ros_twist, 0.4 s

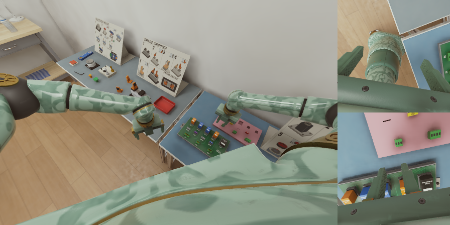R 326 -415 84, 0 0 -100, -83 -55 0, 29. L 347 -8 157, 0 0 -100, 0 -100 0, 110. Base. Camera 85 -21 700, 54 -17 -83, -30 -96 0

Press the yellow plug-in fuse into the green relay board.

right_twist: {linear: {x: -0.002, y: -0.202, z: -0.058}, angular: {x: 0.01, y: 0.00, z: -0.02}}
right_gripper: {position: 0.029}
left_twist: {linear: {x: 0.000, y: 0.000, z: 0.000}, angular: {x: 0.00, y: 0.00, z: 0.00}}
left_gripper: {position: 0.110}
cmd_vel: {linear: {x: 0.000, y: 0.000}, angular: {z: 0.000}}
